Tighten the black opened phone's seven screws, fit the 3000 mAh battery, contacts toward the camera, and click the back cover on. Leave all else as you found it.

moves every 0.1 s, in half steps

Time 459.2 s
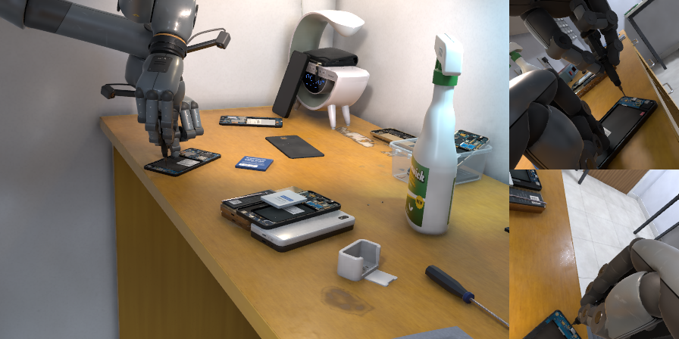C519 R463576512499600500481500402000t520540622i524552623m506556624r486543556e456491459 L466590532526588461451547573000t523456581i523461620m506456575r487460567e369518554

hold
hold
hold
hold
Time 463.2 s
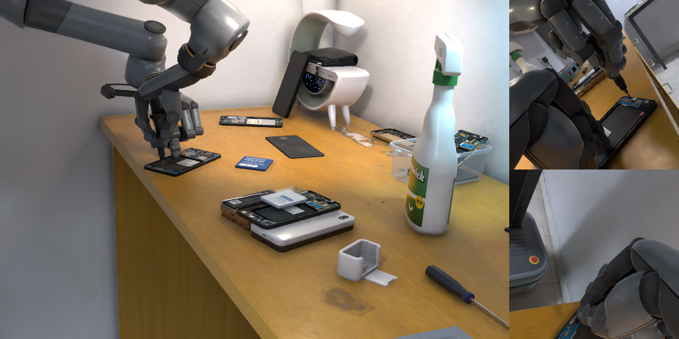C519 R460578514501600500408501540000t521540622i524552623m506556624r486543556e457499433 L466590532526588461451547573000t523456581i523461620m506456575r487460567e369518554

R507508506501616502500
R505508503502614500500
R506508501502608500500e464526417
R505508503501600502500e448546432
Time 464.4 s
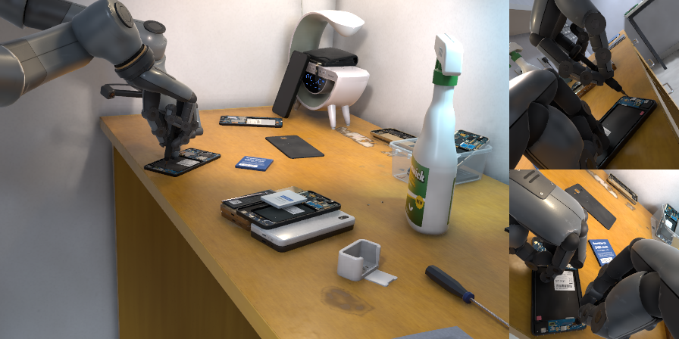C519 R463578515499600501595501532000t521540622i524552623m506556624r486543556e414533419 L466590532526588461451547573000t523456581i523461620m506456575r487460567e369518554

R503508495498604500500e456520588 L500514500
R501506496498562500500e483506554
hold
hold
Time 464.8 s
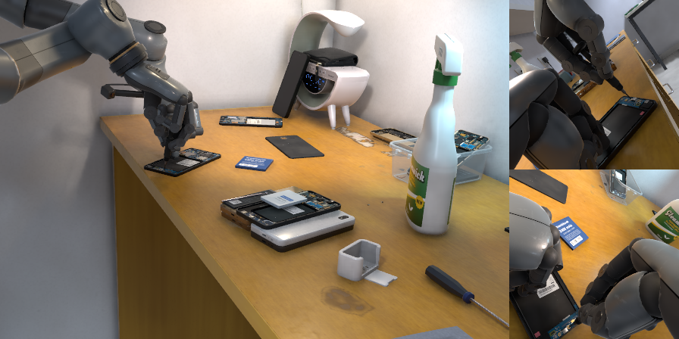C519 R464578514500600500600500495000t521540622i524552623m506556624r486543556e408535430 L466590532526588461451547573000t523456581i523461620m506456575r487460567e369518554

hold
L498512500
hold
hold
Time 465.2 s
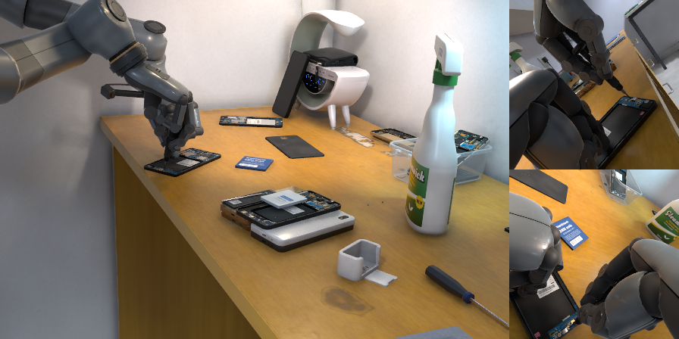C519 R464578514500600500600500495000t521540622i524552623m506556624r486543556e408535430 L466590532526588461451547573000t523456581i523461620m506456575r487460567e369518554

hold
hold
hold
hold
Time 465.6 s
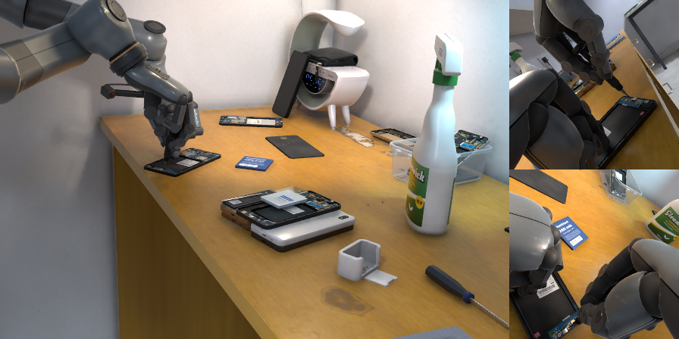C519 R464578514500600500600500495000t521540622i524552623m506556624r486543556e408535430 L466590532526588461451547573000t523456581i523461620m506456575r487460567e369518554

hold
R500496500
R502486500500496500500
R503486503500476500500t499519492i499492497m500485492
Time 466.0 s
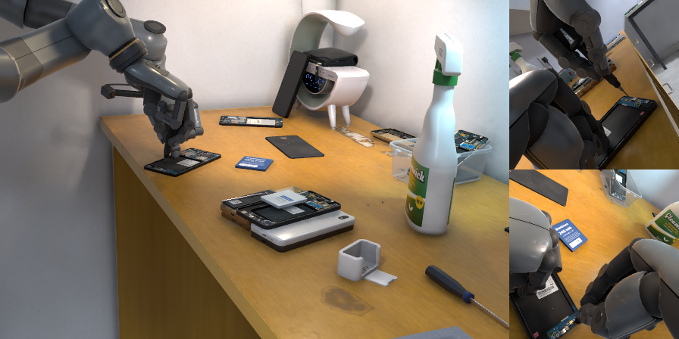C519 R464576514500600500600500499000t521540622i524552623m506556624r486543556e408535430 L466590532526588461451547573000t523456581i523461620m506456575r487460567e369518554

R501494502498450500500t498514495i500495498m500488494
R501498504500420500500
R499500506500396500500t498516493i500494497m500487493e565466411
R497498505500384500500t499519492i499492497m500486492
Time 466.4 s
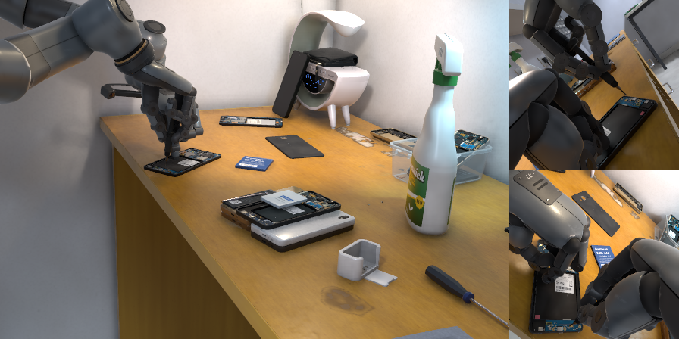C519 R463576515500600499581500558000t520540622i524552623m506556625r486543556e417531417 L466590532526588461451547573000t523456581i523461620m506456575r487460567e369518554

R497498505502382500500t499521490i499491496m500484491
R495498505502384500500t499522490 Li500503499
R495498503500388500500
R496498499500394502500
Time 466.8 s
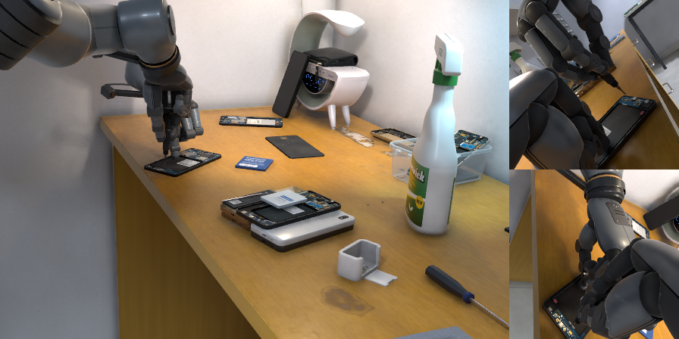C519 R461576515502600499511501599000t520540622i524552623m506556625r486543556e438515406 L466590532526588461451547573000t523457581i523460621m506456575r487460567e369518554

R499500498500400502500 Li500503498
R500500498500400502500 Li500503498
R500498498500400502500e549460563 Li500502498
R499496498500396502500 L498514501i500502499
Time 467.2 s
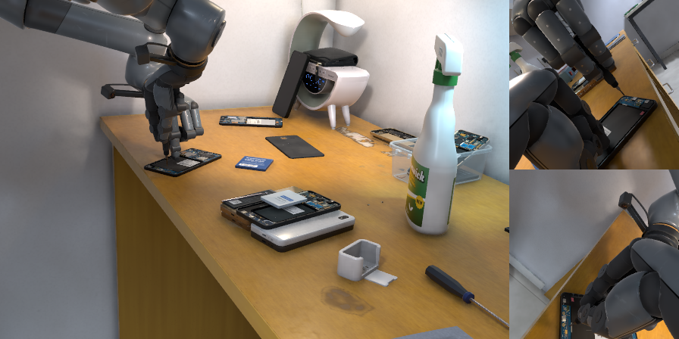C519 R461576514502600500441501581000t520540622i524552623m506556625r486543556e454500414 L466590532526588461451547573000t523456581i523460620m506456575r487460567e369518554

R497498497499388504500
R500498498499382504500 L498512501
R500500498498382501500 Li500503499
R503502497498382500500 Li500503498
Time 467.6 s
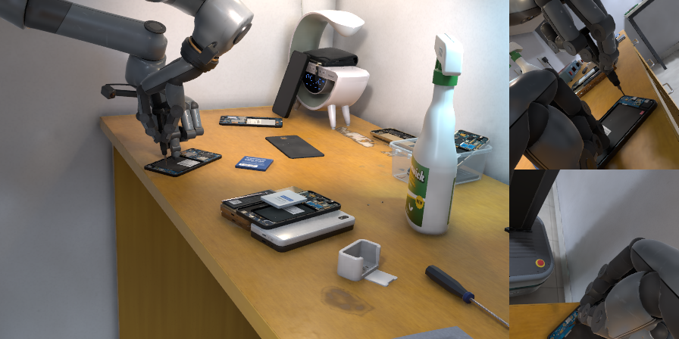C519 R461576513501600501400501509000t520540622i524552623m506556625r486543556e457499434 L466590532526588461451547573000t523456581i523460621m506456575r487460567e369518554

R503502497498380500500
R505500497498380500500e492480595
R507500498496380499500
R509500498497382497500
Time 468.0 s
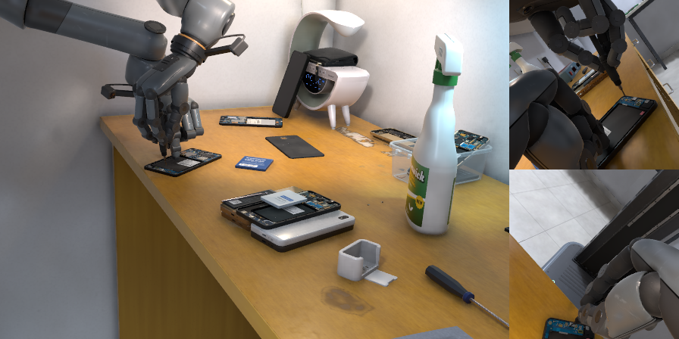C519 R462576512500600501429500430000t520540622i524552623m506556625r486543556e456495453 L466590532526588461451547573000t524456581i523460620m506456575r487460567e369518554

R508502500499382498500e498476545 Li500504498
R508502500498396500500e506462528
R506500499498438500500e506472518 Li500505498
hold
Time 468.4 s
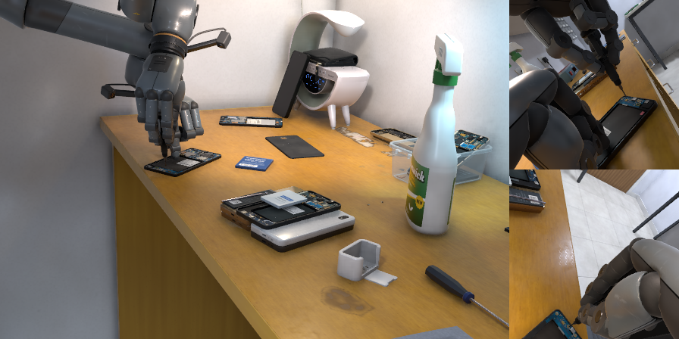C519 R463576512499600500481500402000t520540622i524552623m506556625r486543556e456490460 L466590532526588461450547573000t523456581i523461620m506456575r487460567e369518554

Rt500521490
Rt498514494i500495497m500488493
hold
hold
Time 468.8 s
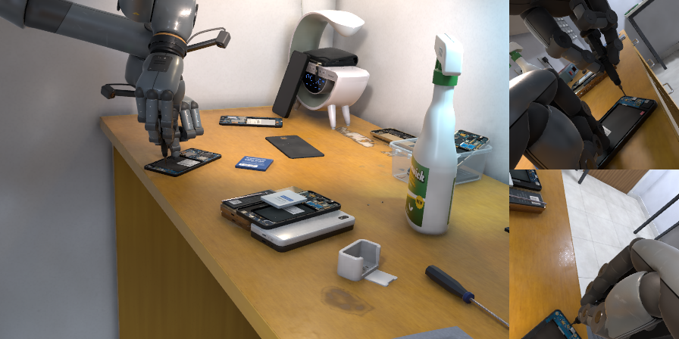C519 R463576512500600500481500402000t520540622i524552623m506556624r486543556e456490460 L466590532526588461450547573000t523456581i523460620m506456575r487460567e369518554

Ri500494498 Li500504498
hold
Li500503498
hold
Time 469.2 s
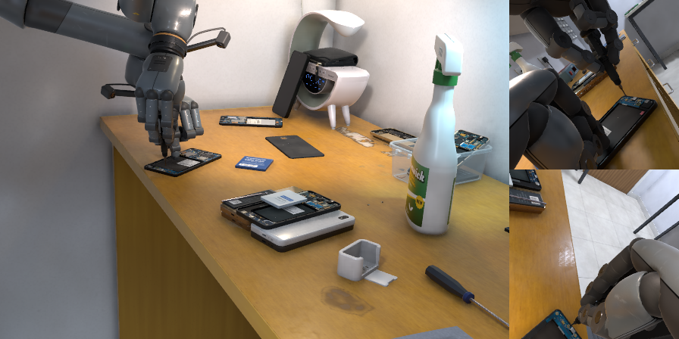C519 R463576512500600500481500402000t520540622i524552623m506556624r486543556e456490460 L466590532526588461451547573000t523456581i523460620m506456575r487460567e369518554

R500506500
R500508498
R500508498
R500508500
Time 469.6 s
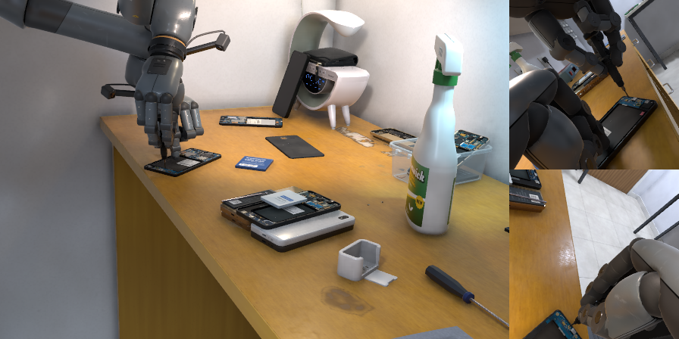C519 R462578512500600500481500402000t520540622i524552623m506556624r486543556e456490460 L466590532526588461451547573000t523456581i523461620m506456575r487460567e369518554

R498508500
R500506500
R502504500
Li500503498
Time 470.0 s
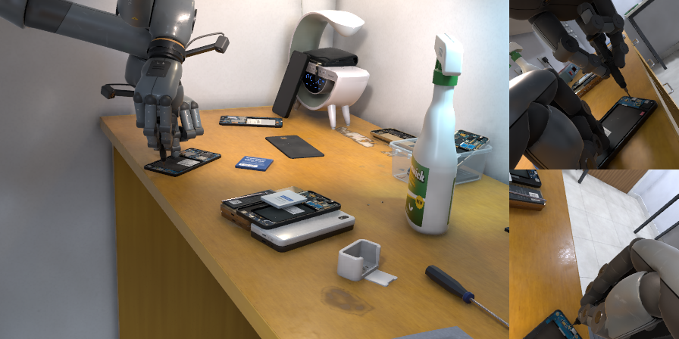C519 R462578511500600500481500402000t520540622i524552623m506556624r486543556e456491460 L466590532526588461451547573000t523456581i523461620m506456575r487460567e369518554

Rt499515494m500487494
Rt499518493i499493497m500486493 Li500504498
Rt500521491i499491496m500485492
Rt500522490i499490496m500484492
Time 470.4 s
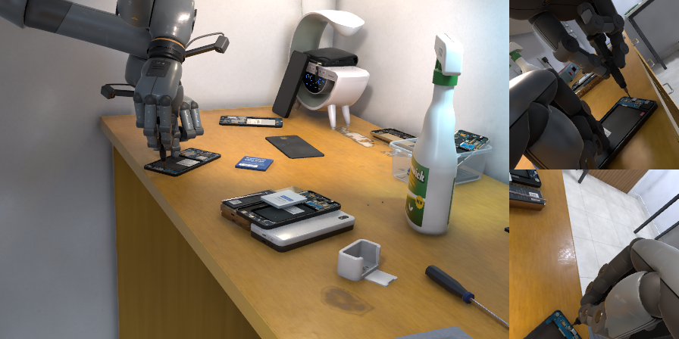C519 R462578511500600500481500402000t521540622i524552623m506556624r486543556e456491460 L466590532526588461451547573000t523456581i523462619m506456575r487460567e369518554

hold
R500504500500508500500
R500504502500536500500
R498506501500568500500
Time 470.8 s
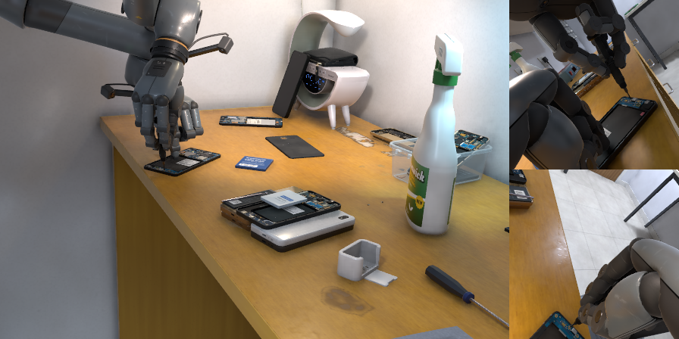C519 R462578512500600501464501407000t521540622i524552624m506556625r486543556e455491459 L466590532526588461451547573000t523456581i523462619m506456575r487460567e369518554

R496506501500596500500
R498506501500610502500e507514463
R498508501500616502500
R499508504500618502500
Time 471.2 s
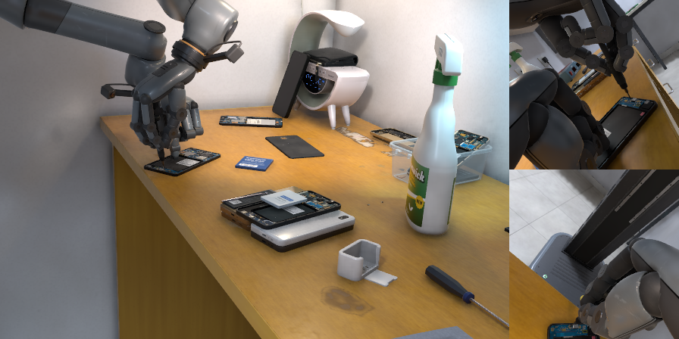C519 R460578512501600500408501460000t521541622i524552624m506556625r486543556e457494452 L466590532526588461451547573000t523456581i523462619m506456575r487460567e369518554

R499506504501618502500e513512413
R501508504501618502500
R503508505501618502500
R503508503500618502500e496504394
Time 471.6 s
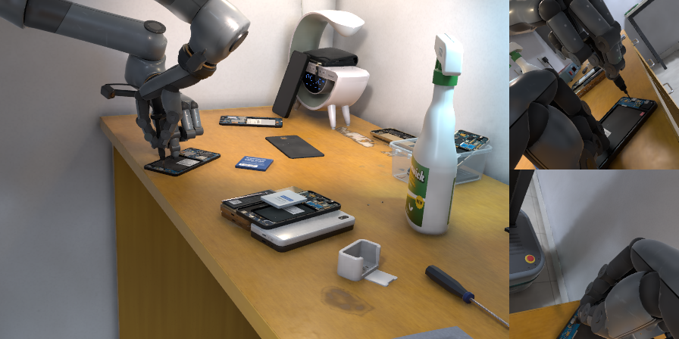C519 R460578514501600500410500544000t521541622i524552624m506556625r486543556e458497432 L466590532526588461451547573000t523456581i523462619m506456575r487460567e369518554

R505508503500612500500e494496404
R505508503500604500500
R504510501501598502500e473518426
R504510501501594502500e457540432
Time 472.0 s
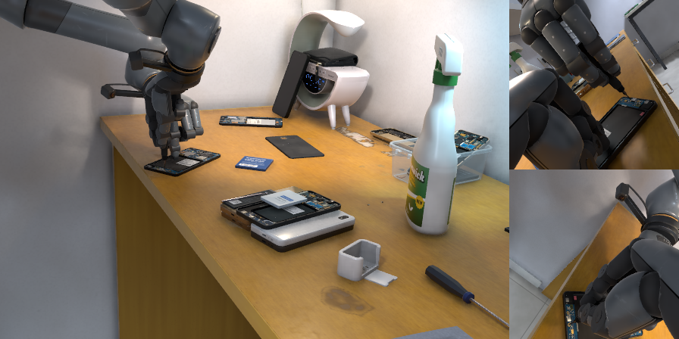C519 R461578515500600499464501593000t521541622i524552624m506556625r486543556e456497415 L466590532526588461451547573000t523456581i523462619m506456575r487460567e369518554

R504508501502592500500e442560443
R504508501502592500500e426578458
R506508501502594500500e409592476
R508508500500602500500
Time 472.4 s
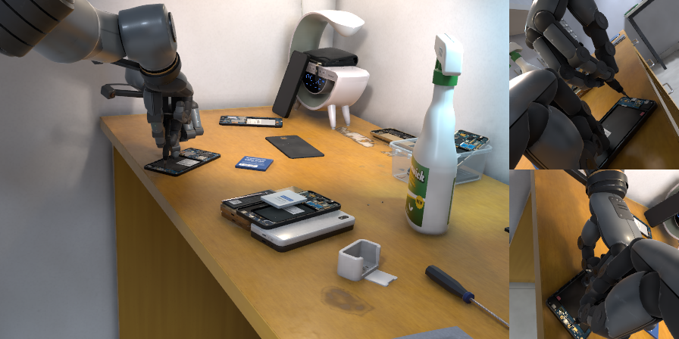C519 R462578515500600500530500595000t521540622i524552624m506556625r486543556e441512406 L466590532526588461451547573000t523456581i523462619m506456575r487460567e369518554

R509508498500612500500
R509508496500618500500
R507508496500618500500e403570571
R506510493498618500500e421552588 Li500503499
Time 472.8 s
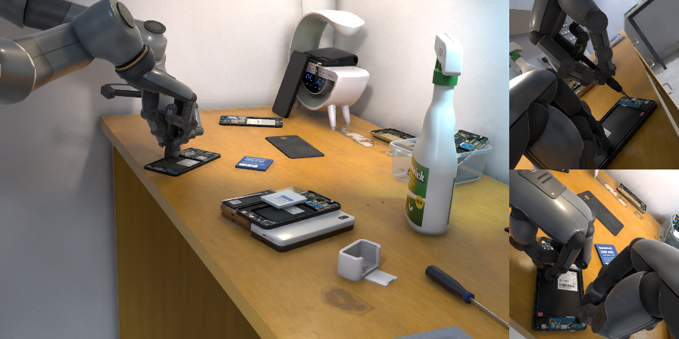C519 R463578515500600501591500541000t520540622i524551623m506557625r486543556e419530415 L466590532526588461451547573000t523456581i523462619m506456575r487460567e369518554

R506508493498616500500e435536600
R501508496498580500500
R498508500498536500500 Li500503498
R500508498 Li500503498
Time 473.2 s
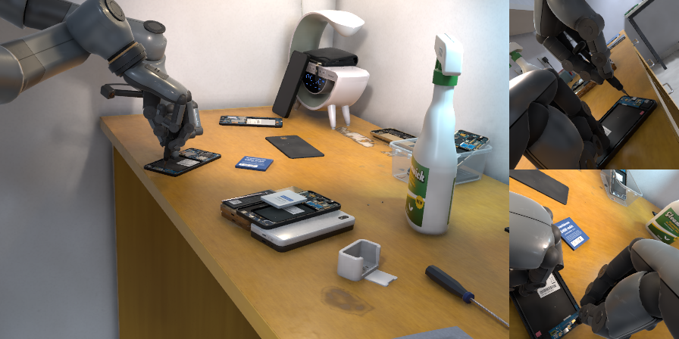C519 R463578514500600500600500495000t520540622i524551623m506557625r486543556e410535429 L466590532526588461451547573000t523457581i523461620m506456575r487460567e369518554

Li500503498
Li500502499
hold
hold
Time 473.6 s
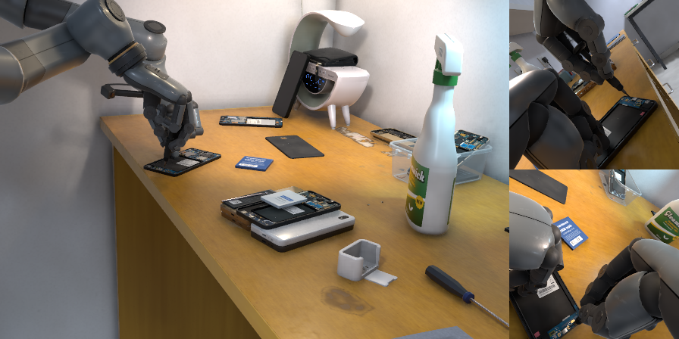C519 R463578514501600500600499495000t520540622i524551623m506557625r486543556e410535430 L466590532526588461451547573000t523456581i523461620m506456575r487460567e369518554

R500498498
R500488498500498502500 Li500502499
R502486500500482500500t501520491i499492496m500483491
R503492505500458500500t500514495i500495498m500486493
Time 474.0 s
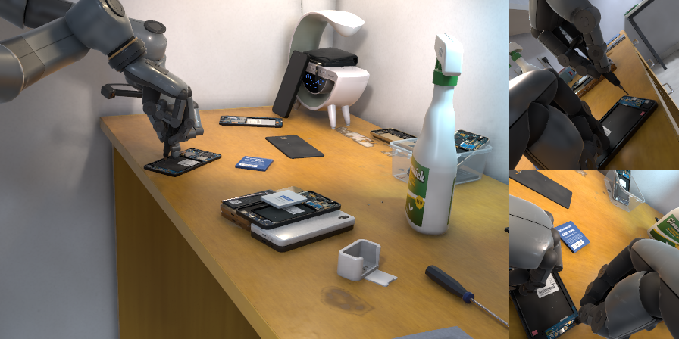C519 R463576514500600500600500505000t520540622i524552623m506557625r486543556e411535428 L466590532526588461451547573000t523456581i523460620m506456575r487460567e369518554

R501498504500428500500e539482433
R499500504500402500500t499515493i500494497m500486492 Li500502499
R495500503500390500500t500518492i499492497m500485492
R494496507500386500500t500521491i499491496m500484491e587436426
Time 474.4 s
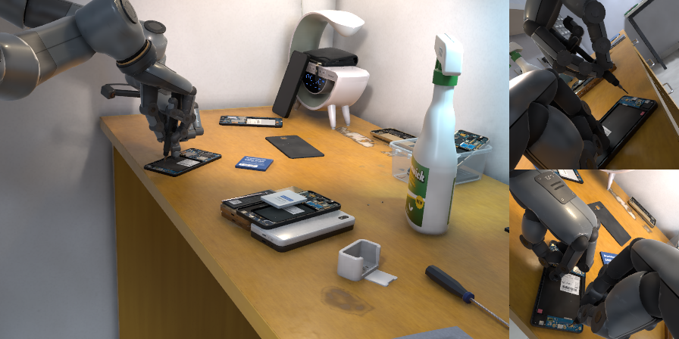C519 R462576515501600499572500569000t521540622i524552623m506556625r486543556e421529413 L466590532526588461451547573000t523456581i523461620m506456575r487460567e369518554

R492496506500384500500t500522490e606416445
R493498504500386502500m500484491
R493498502501392502500
R496498501501398502500
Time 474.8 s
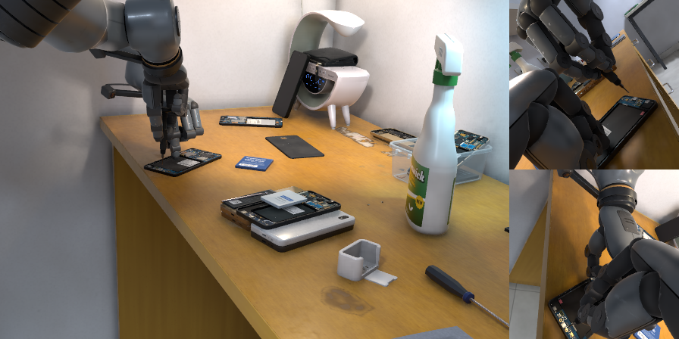C519 R460576515501600500499500600000t521540622i524552623m506556625r486543556e443510406 L466590532526588461451547573000t523456581i523460620m506456575r487460567e369518554

R498500500500402502500e577420541
R498500500500404502500
R496498501500402502500
R496498501500396502500
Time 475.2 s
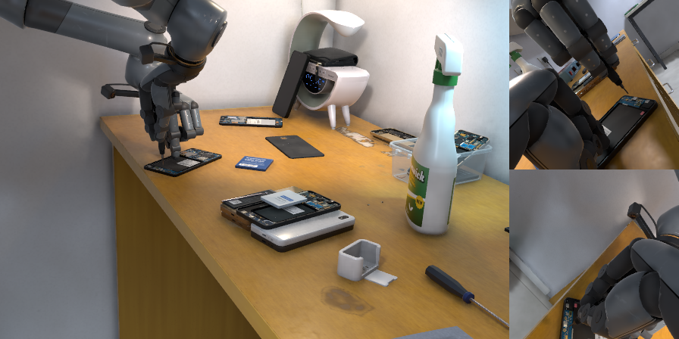C519 R459576515501600500434501575000t521540622i524552623m506556625r486543556e456498417 L466590532526588461451547573000t523456581i523460620m506456575r487460567e369518554

R496498501500388502500
R496498499500384502500
R498500500498384501500
R500500500496386499500
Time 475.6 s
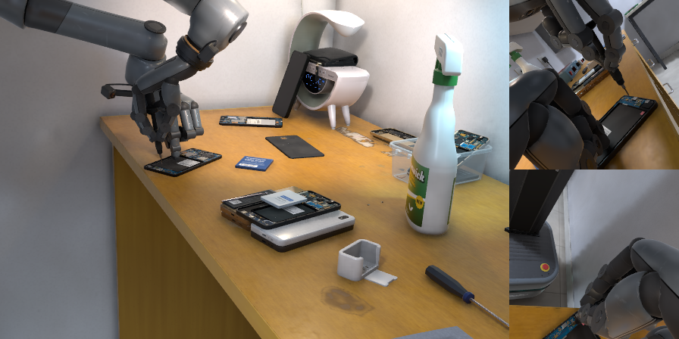C519 R459576514500600501400500501000t521540622i524552623m506556625r486543556e458497437 L466590532526588461451547573000t523456581i523460620m506456575r487460567e369518554

R500500500498386500500
R502502499498386500500e489482590
R504502499496384499500
R506500501497384497500
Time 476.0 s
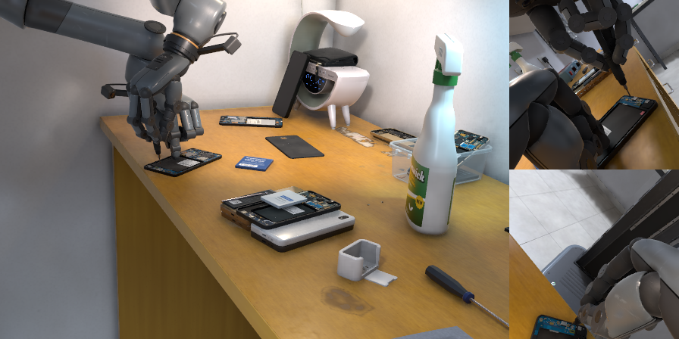C519 R459576514499600501433500426000t521540622i524552623m506556625r486543556e456494455 L466590532526588461451547573000t523456581i523460620m506456575r487460567e369518554

R505502503499386498500
R507502504499386498500e503466532
R505502503499396498500e511456523
R506500501498436500500
